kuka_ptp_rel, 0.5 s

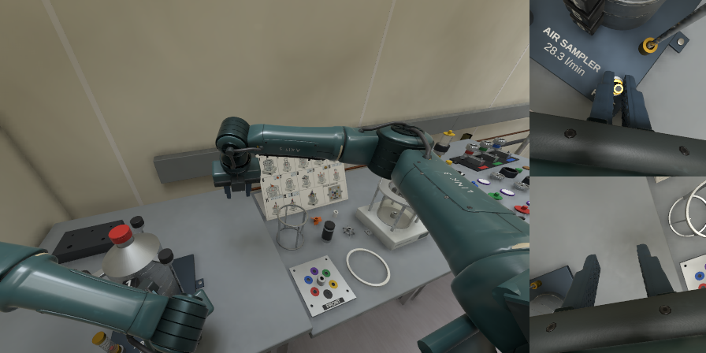R joints 92 29 -89 94 -108 86 75, 546 -106 223, 34 -5 -94, -16 -99 -1, 42. L joints 89 15 -123 124 -129 86 145, 349 84 57, 42 20 -88, 43 -90 0, 10. Torso joints 484. Base. Camera 113 -30 571, 78 -28 -56, -34 -94 0

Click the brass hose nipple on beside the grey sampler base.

L: PTP_REL {A1 0.04, A2 -0.03, A3 0.04, A4 -0.04, A5 0.13, A6 0.02, A7 -0.08}
L: GRIP(30.1)
